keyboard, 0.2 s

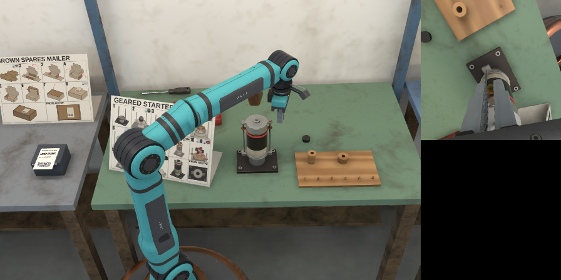R 170 1137 1313, 0 100 0, -29 0 -96, 9. Base. Camera 1391, -5 68 73, 100 7 0

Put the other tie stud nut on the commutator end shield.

> a38 r11 w10 q15 x9
